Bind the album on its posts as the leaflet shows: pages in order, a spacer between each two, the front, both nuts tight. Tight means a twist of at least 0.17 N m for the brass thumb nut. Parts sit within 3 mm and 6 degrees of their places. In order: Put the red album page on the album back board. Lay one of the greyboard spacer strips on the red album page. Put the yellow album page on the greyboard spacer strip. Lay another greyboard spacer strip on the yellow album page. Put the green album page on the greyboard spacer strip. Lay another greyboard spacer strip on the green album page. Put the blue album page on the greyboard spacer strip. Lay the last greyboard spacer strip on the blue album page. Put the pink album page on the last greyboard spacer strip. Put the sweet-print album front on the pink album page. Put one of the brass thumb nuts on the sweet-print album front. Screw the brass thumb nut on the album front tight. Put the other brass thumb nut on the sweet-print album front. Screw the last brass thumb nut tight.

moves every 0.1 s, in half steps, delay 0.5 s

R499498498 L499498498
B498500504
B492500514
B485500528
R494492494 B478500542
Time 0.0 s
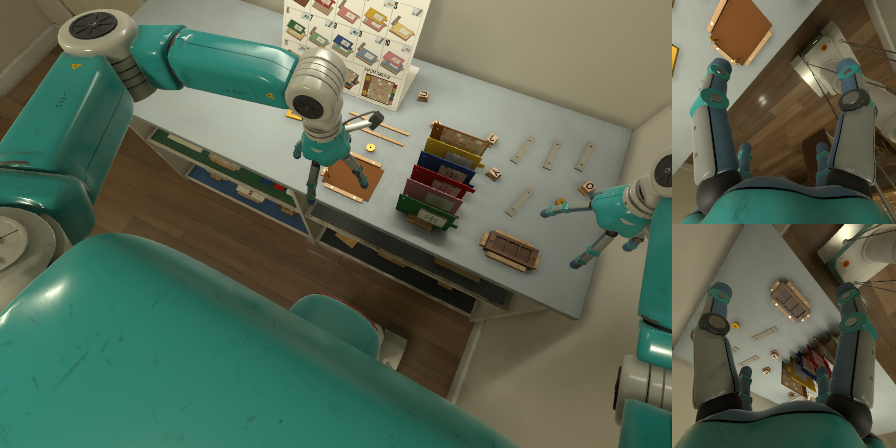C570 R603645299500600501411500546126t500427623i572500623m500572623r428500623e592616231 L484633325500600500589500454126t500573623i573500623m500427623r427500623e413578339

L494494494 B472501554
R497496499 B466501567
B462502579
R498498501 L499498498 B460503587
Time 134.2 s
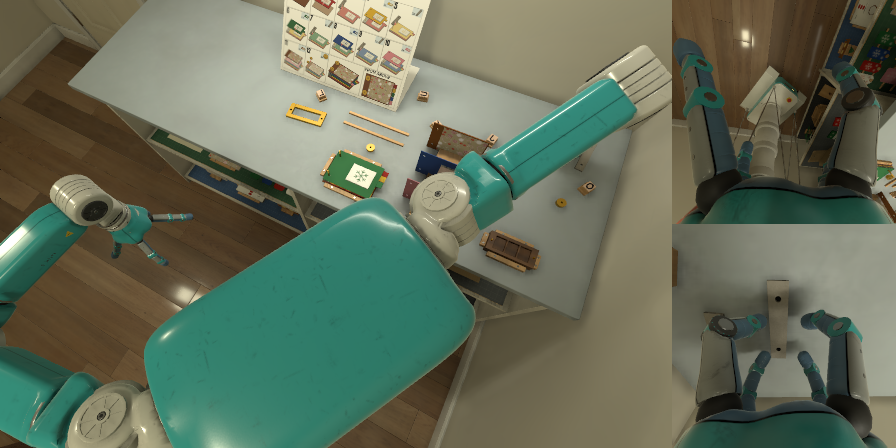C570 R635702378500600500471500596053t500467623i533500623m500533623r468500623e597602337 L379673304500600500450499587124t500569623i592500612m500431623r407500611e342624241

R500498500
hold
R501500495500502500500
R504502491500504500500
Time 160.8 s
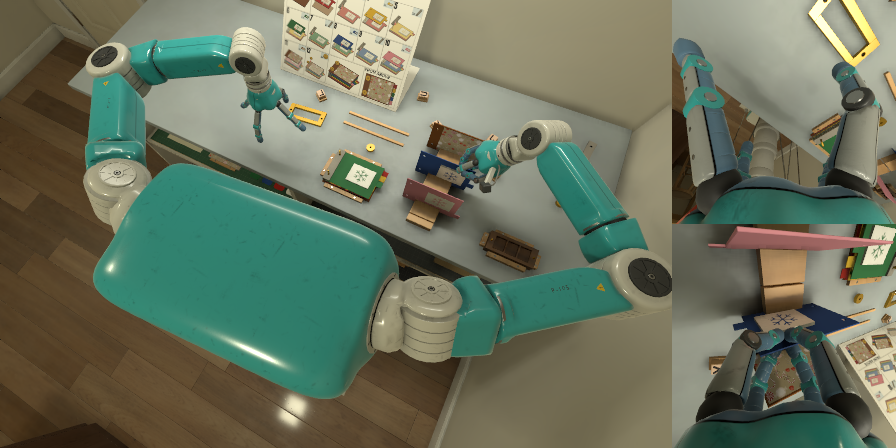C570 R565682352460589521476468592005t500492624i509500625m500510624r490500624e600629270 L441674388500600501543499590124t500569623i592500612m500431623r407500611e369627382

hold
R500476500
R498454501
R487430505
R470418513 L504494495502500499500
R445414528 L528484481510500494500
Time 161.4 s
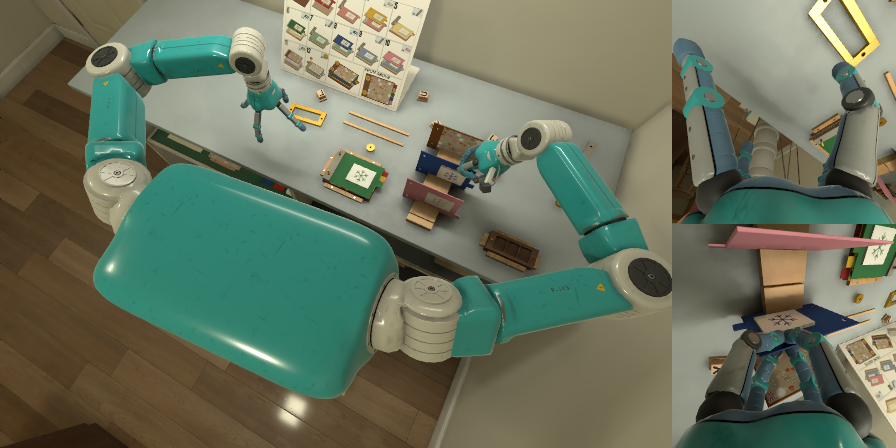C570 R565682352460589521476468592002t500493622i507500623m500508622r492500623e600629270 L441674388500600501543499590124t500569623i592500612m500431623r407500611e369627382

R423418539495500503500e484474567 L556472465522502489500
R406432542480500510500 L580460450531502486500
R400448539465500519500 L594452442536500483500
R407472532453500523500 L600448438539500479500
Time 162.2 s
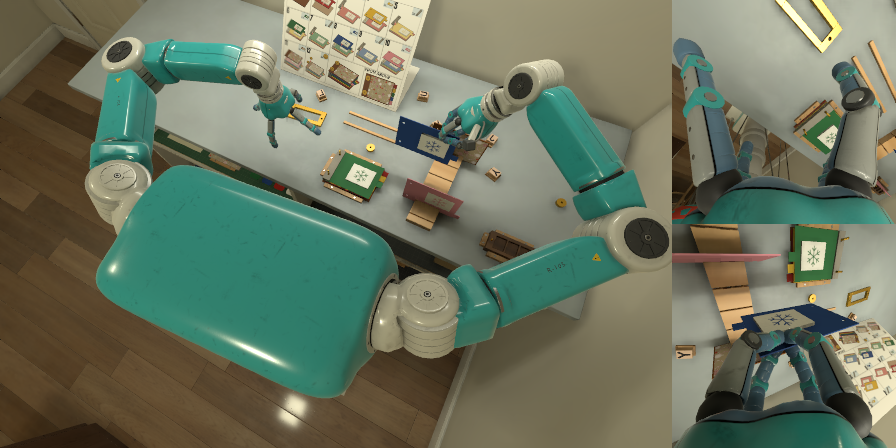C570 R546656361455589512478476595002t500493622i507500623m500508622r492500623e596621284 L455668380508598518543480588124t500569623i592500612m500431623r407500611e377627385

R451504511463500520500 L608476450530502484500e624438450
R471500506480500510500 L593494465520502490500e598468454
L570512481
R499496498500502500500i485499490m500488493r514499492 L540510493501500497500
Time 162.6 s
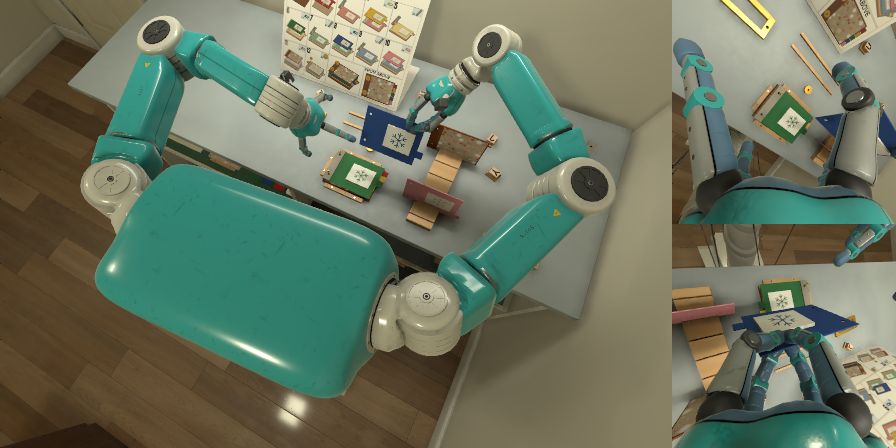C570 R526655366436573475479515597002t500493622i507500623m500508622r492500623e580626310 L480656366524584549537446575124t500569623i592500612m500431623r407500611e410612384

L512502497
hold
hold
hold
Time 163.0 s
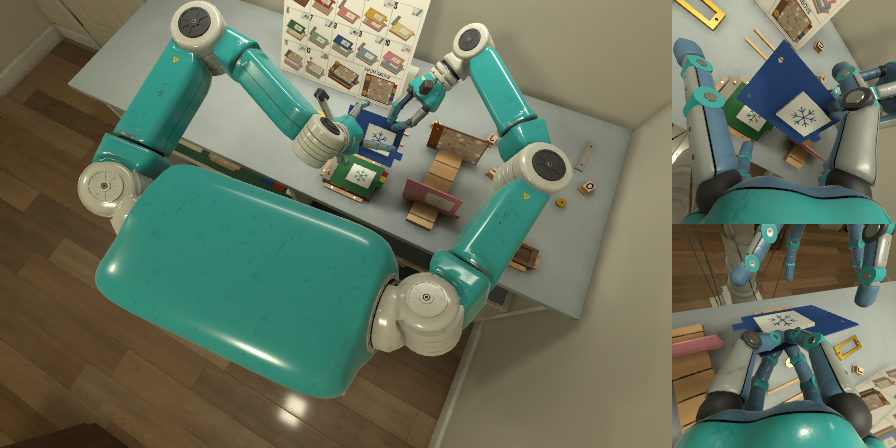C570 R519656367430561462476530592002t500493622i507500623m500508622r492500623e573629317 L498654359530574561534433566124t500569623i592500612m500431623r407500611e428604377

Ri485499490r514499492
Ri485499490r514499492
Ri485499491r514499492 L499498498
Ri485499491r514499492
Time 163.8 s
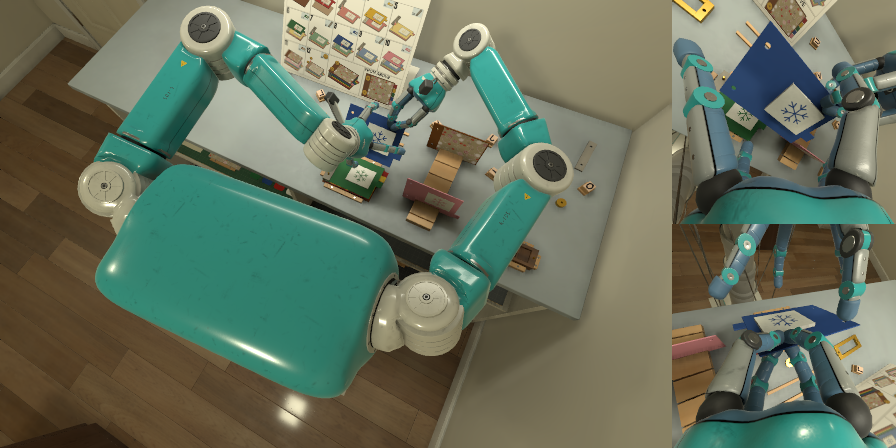C570 R519656367430561463477530593002t500493622i507500623m500508622r492500623e573629317 L502655358530574560533432566124t500569623i592500612m500431623r407500611e432605375

Ri485498491r514498492 L514526515503504498500
Ri484498490r514498492 L512524516502504499500
Ri484498490r514498492 L509518515501502497500
Ri484498490r514498492 L505514513
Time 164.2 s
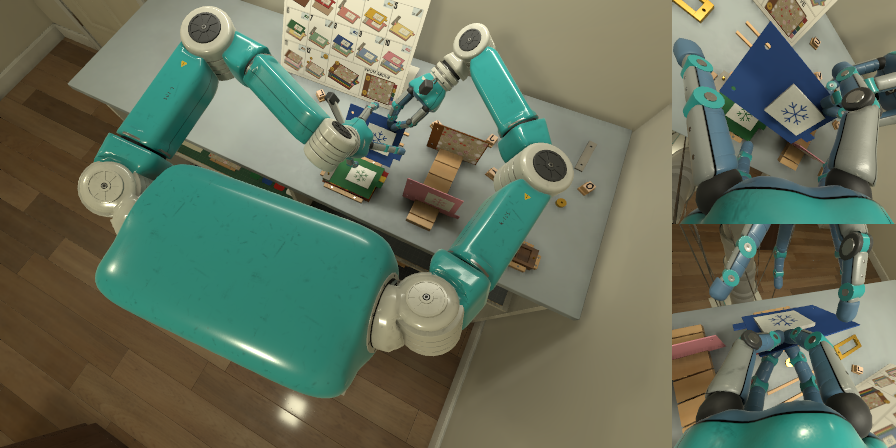C570 R519656367430561463477530593002t500493622i507500623m500508622r492500623e573629317 L502656359531573560533432566124t500569623i592500612m500431623r407500611e432606375

Ri484498490r514498492 L502508508
Ri484498490r514498492
Ri484498490r514498492
Ri484498490r514498492 Lt500496500m500504500
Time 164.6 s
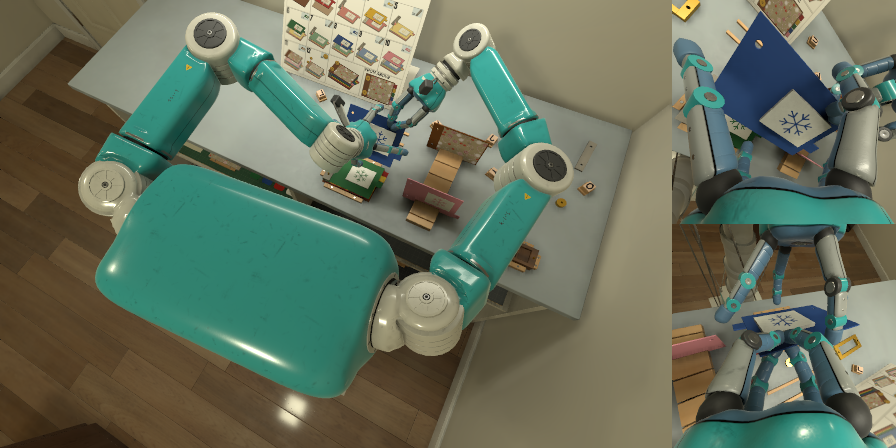C570 R519656367430561463477530593002t500493622i507500623m500508622r492500623e573629317 L505662363534572561534430563124t500569623i592500612m500431623r407500611e432610376

Ri484498490r514498492 Lt500495500m500505500
Ri484498490r514498492 Lm500505500
Ri484498490m501488493r514498492 Lt500497500m500505500
Ri484498490m501488493r514498492 Lt500498500m500505500
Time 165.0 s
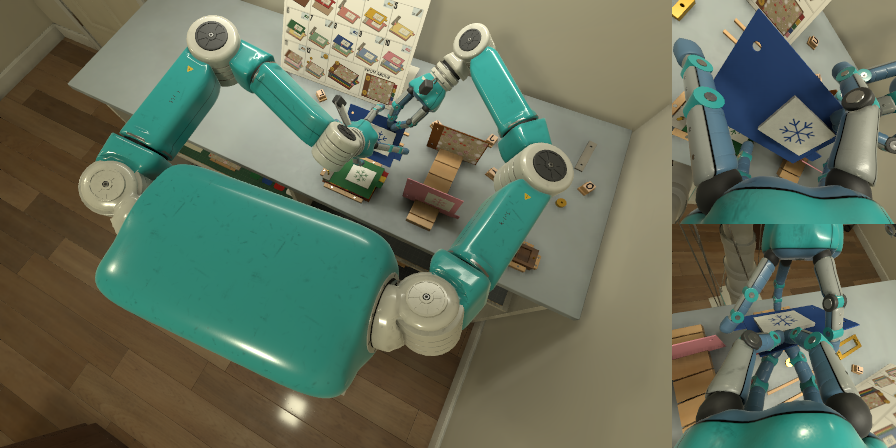C570 R519656367430561463477530593002t500493622i507500623m500508622r492500623e573629317 L505663364534571561533430563124t500569623i592500612m500431623r407500611e432611376

Ri484498490m501488493r514498492 Lt500498500m500505500
Ri484498490m501488493r514498492 Lt500498500m500505500
Ri484498490m501488493r514498492 Lt500497500m500505500
Ri484498490m501488493r514498492 Lt500497500m500499500
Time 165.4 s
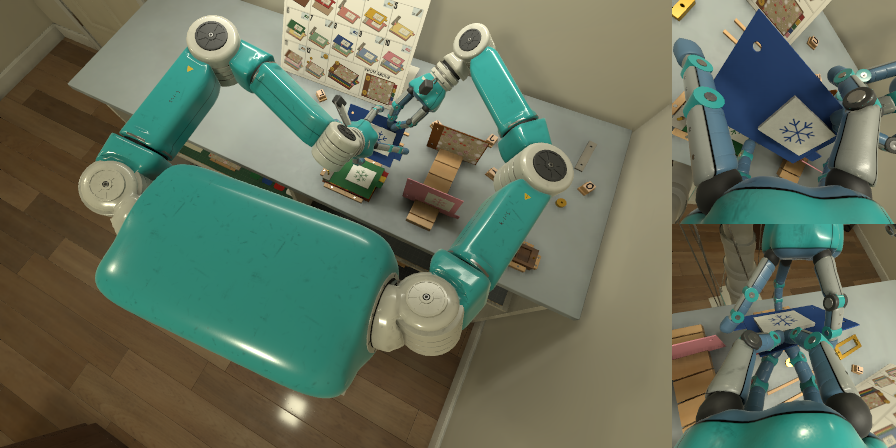C570 R519656367430561463477530593002t500493622i507500623m500508622r492500623e573629317 L505663364534571561533430563112t500563623i592500612m500437623r407500611e432611376

R499498498i484498490m501488493r514498492 Lt500497500m500499500
Ri484498490m501488493r514498492 Lt500497500
Ri484498490m501488493r514498492 Lt500499500m500504501
Ri484498490r514498492 Lt500496500i502500498m500510501r499500499
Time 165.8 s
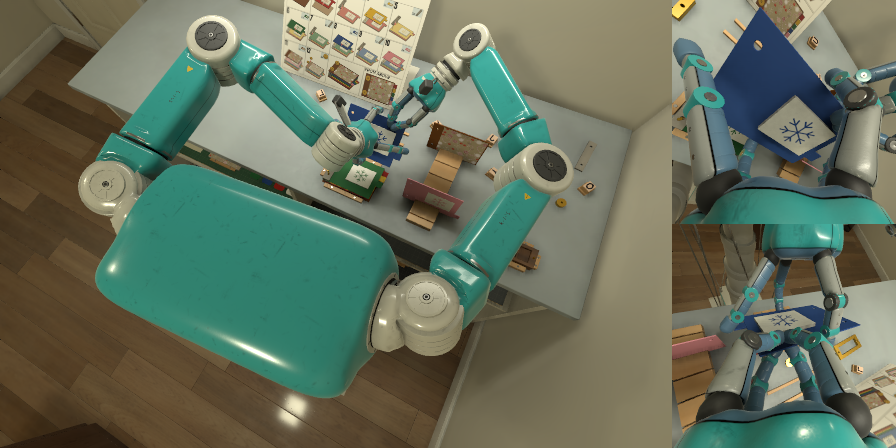C570 R519656367430561463477530593002t500493622i507500623m500508622r492500623e573629317 L505663364534571561533430563105t500560624i592500612m500442623r407500611e432611376

Ri484498490r514498492 Li499500501m500512501r502500502
Ri484498490m501488494r514498492 Lt500495501i498500502r504500503
Ri484498490m501488494r514498492 Lt500494501i497500502r504500503
Ri484498490m501488493r513498492 Li497500502r504500503
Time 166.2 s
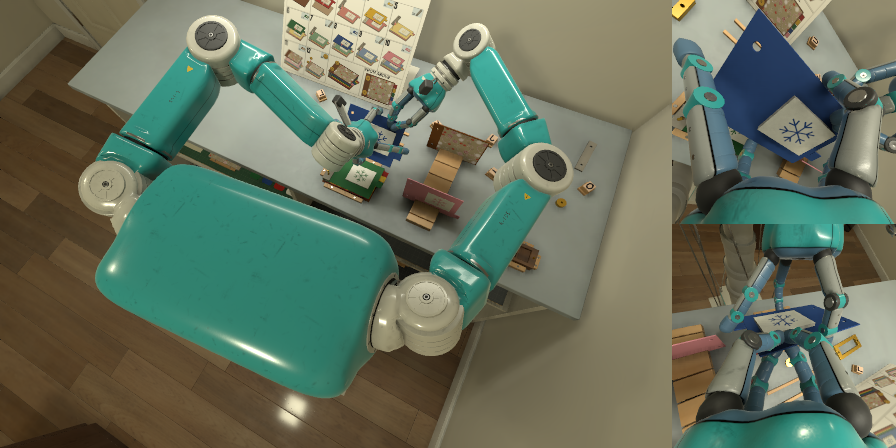C570 R519656367430561463477530593002t500493622i507500623m500508622r492500623e573629317 L505663364534571561533430563104t500558623i592500612m500440623r406500611e432611376

Ri484498490m501488493r514497492 Lr504500503
Ri484498490m501488493r514497492 Lt500494500i496500503r504500503
Rt500507496i488498492m501491495r510498494
Rt500502499i496499498m500497499r504499499 Lr501500500
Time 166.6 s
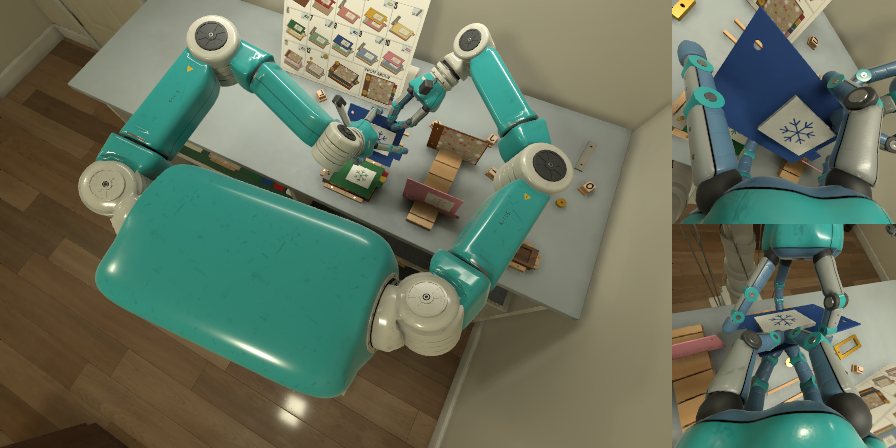C570 R519656367430561463477530593002t500493622i507500623m500508623r492500623e573629317 L505663364534571561533430563102t500558624i590500614m500443623r410500614e432611376

Rt500499500i501500500m500501500r499500500 Li501500499r499500499
Rt500498500i502500500m500502500r498500500 Lr499500499
Rt500497500i503500500m500503500r497500500 Lr503500501
Rt500496500i504500500m500504500r496500500
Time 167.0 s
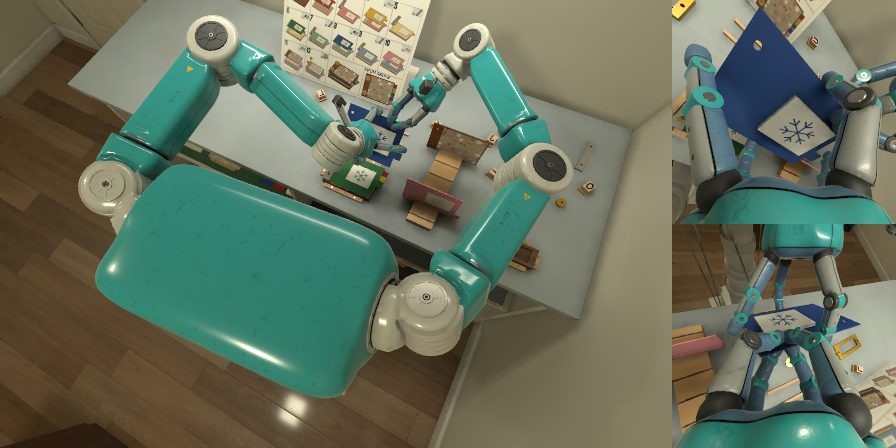C570 R519656367430561463477530593002t500493622i507500623m500508623r492500623e573629317 L505663364534571561533430563101t500557623i586500617m500443623r414500617e432611376

Rt500491500i509500500m500509500r491500500 Li503500498r504500502
Rt500493500m500507500r493500500 Lr504500502
Ri505500500
Rm500502500r498500500
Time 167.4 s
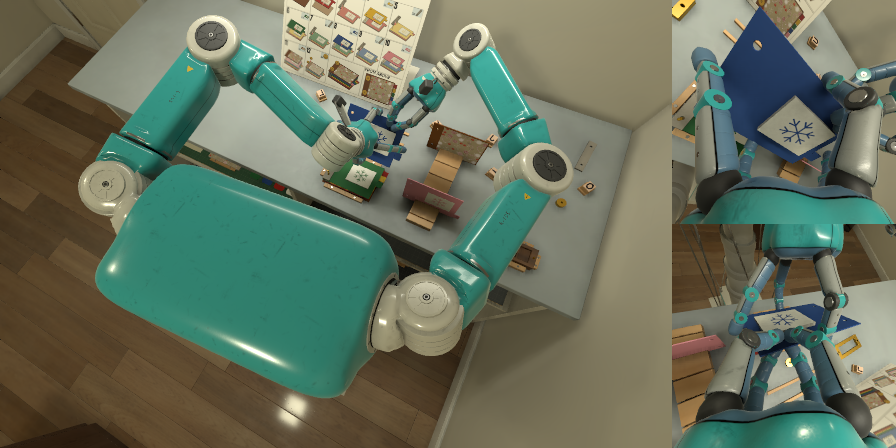C570 R519656367430561463477530593006t500491623i509500623m500510623r490500623e573629317 L505663364534571561533430563101t500557623i584500618m500443623r414500617e432611376

R500496500t500496500i504500500m500504500r496500500 L498500497
R510488506t500488500i512500500m500512500r488500500 L494510485
R521478508499500498500t500486500i515500500m500515500r486500500 L485526474497500502500
R540468504499506491500m500512500 L478544471482500508500
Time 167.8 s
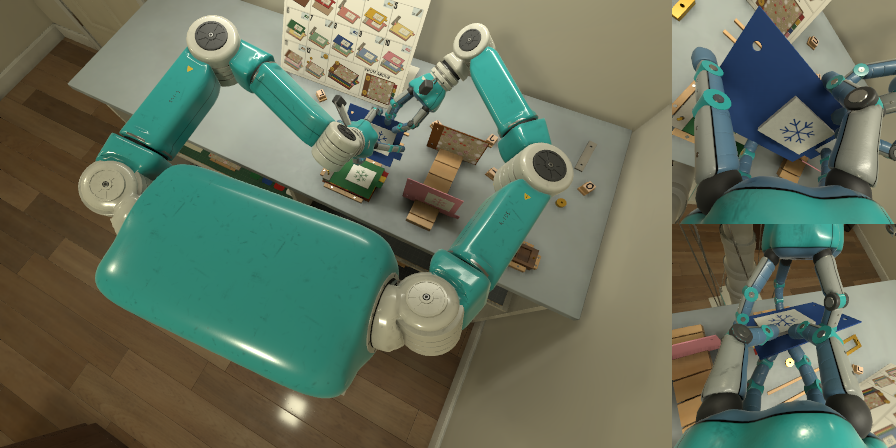C570 R519656367430561463477530593021t500483623i517500623m500517623r483500623e573629317 L505663364534571561533430563101t500557623i585500618m500443623r419500619e432611376

R554468493500516481500 L472554477465500516500
R552488467502528468500r497500500 L476550491455500522500
R539510440504536456500 L480542502449500523500
R531522423503542450500 L483540507447500524500
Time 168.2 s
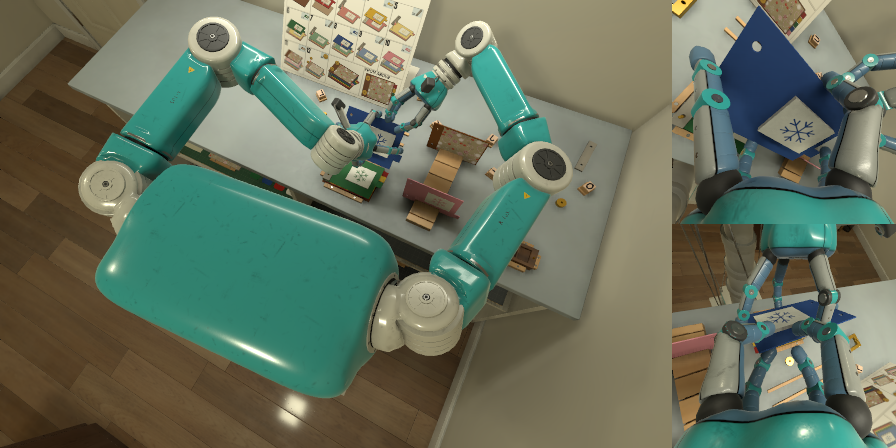C570 R520655368430561463477530593036t500475623i524500623m500524623r476500623e573629317 L505665362534572561533430563101t500557623i585500617m500443623r421500620e432611376

R528524421502544448500e558454410 L482540508447498524500e485522506
R528528421502544448500e543450419 L485548509454498520500e484542505
R528526421503544447500 L488552507465500516500
R528526421503544447500 L490546503480500510500
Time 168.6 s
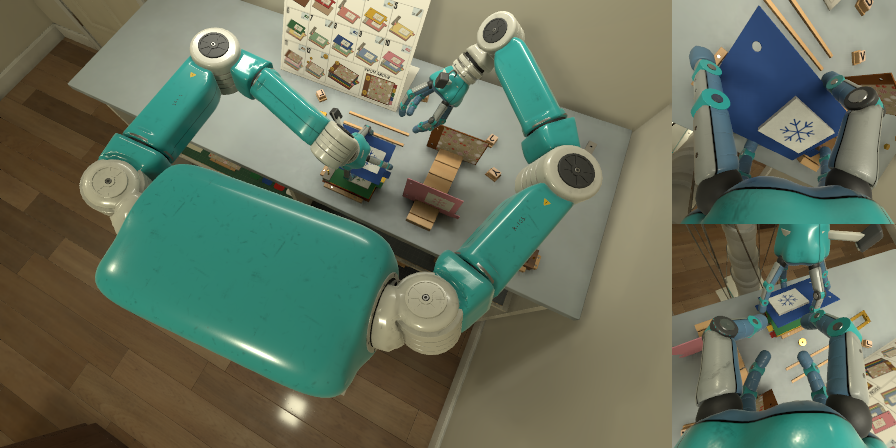C570 R532652363440576476502531595052t500468623i533500623m500533623r468500623e584621306 L499678359521591535542459581101t500557623i585500617m500443623r421500620e427620379

R527524424503542450500 L496526500
R522522436502536460500 L498512497500500500500
R514514457502526471500
R507506477500514484500
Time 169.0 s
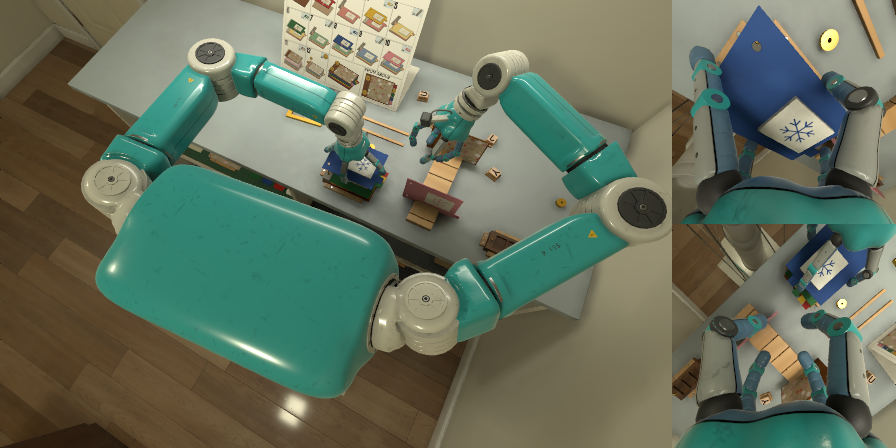C570 R539659346469595494544520588052t500467623i533500623m500533623r467500623e594611288 L495689360506600502545495589101t500557623i586500617m500443623r421500620e423629380

hold
hold
hold
hold
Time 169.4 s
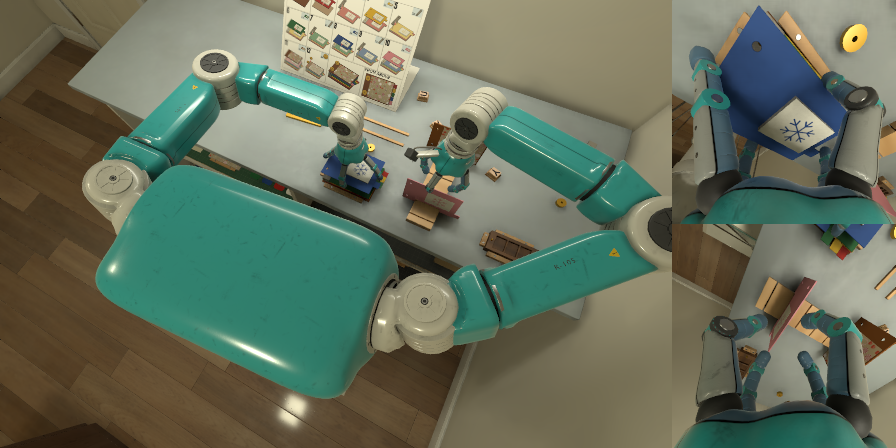C570 R544664334495600500567503574052t500467623i533500623m500533623r467500623e595607282 L495693360504600499545499589101t500557623i586500617m500443623r421500620e423632380

L500500500495500496500
L498504501490502492500
L498502501491500493500
R499498498
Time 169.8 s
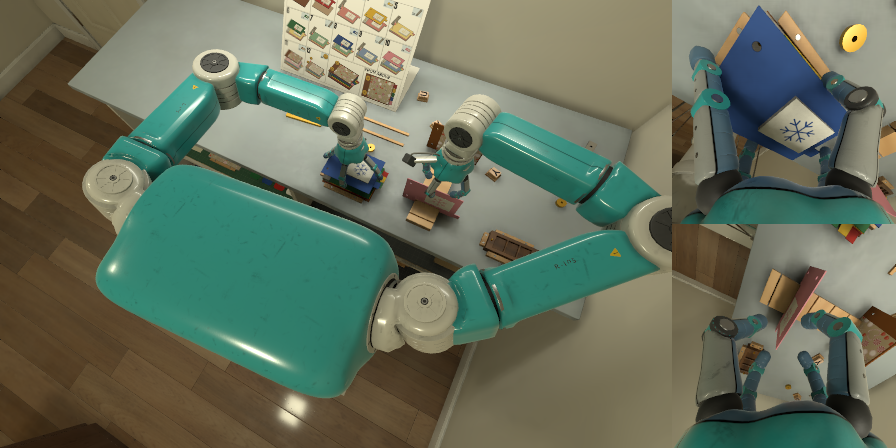C570 R545665333500600500570500572052t500467623i533500623m500533623r467500623e595606282 L495693360504600500545498589101t500557623i586500617m500443623r421500620e423632380

L499498498500500500500
L499498498
hold
hold
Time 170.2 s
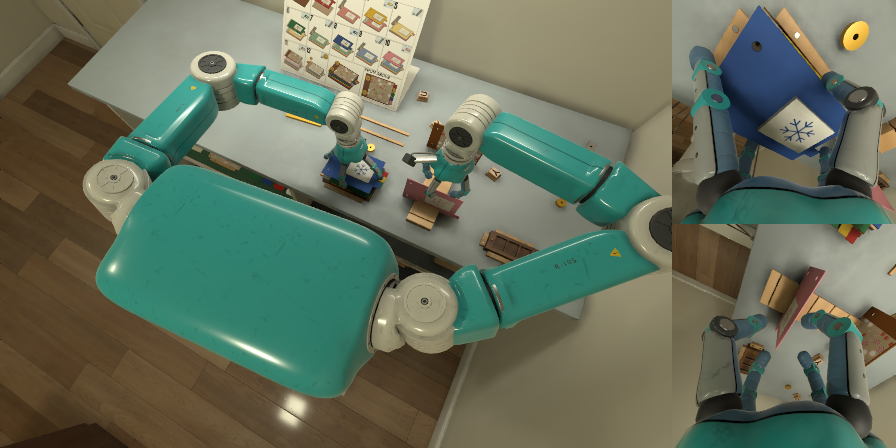C570 R544665333500600500570500572052t500467623i533500623m500533623r467500623e595606282 L495694360508600495545501589101t500557623i586500617m500443623r421500620e421633381

hold
hold
hold
L499500498
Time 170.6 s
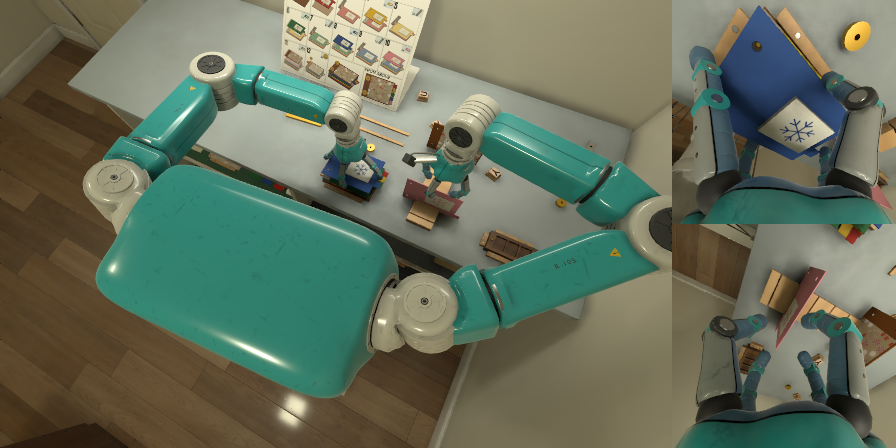C570 R544665333500600500570500572052t500467623i533500623m500533623r467500623e595606282 L495694360508600495545501589101t500557623i586500617m500443623r421500620e420634381

hold
L499502498
L501502497
L499502498
L499502498
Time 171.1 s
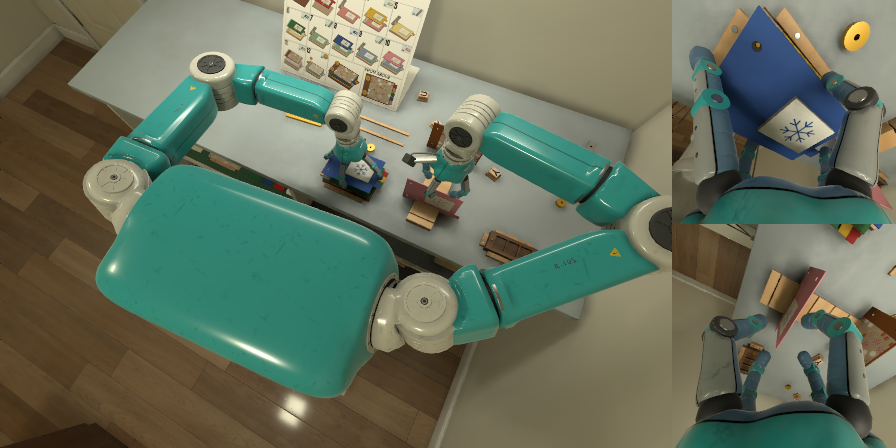C570 R544665333500600500570500572052t500467623i533500623m500533623r467500623e595606282 L495694360508600495545501589101t500557623i586500617m500443623r421500620e420634381

L499502498
L499502498
L499502498
L499502498
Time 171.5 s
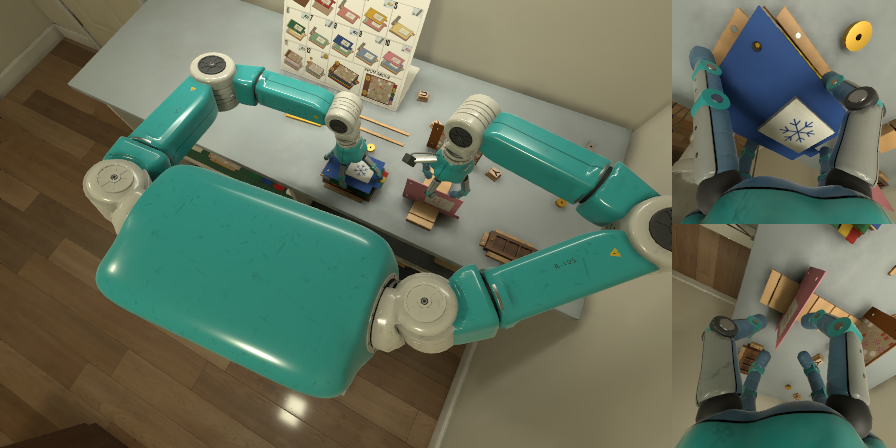C570 R544665333500600500570500572052t500467623i533500623m500533623r467500623e595606282 L495695360508600495545501589101t500557623i586500617m500443623r421500620e420634381

L499504498
L499506498
L499506498
L500506500
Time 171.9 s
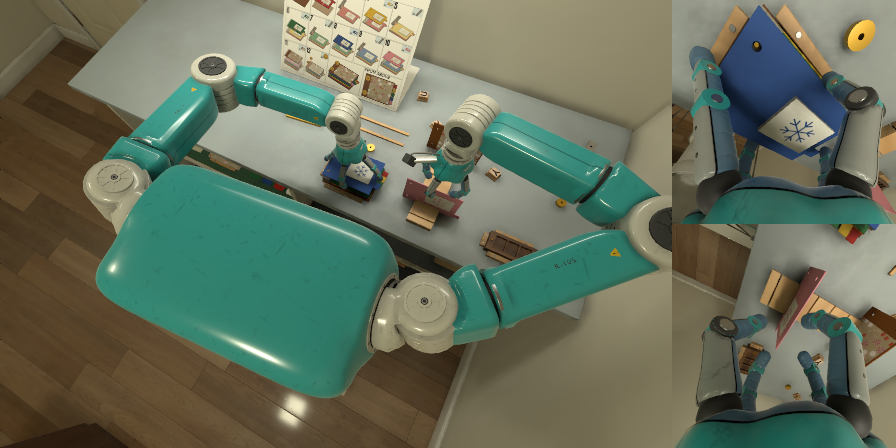C570 R544665333500600500570500572052t500467623i533500623m500533623r467500623e595606282 L495695360508600495545501589101t500557623i586500617m500443623r421500620e420635381

L500506500
L499506498
L499506498
L499506498
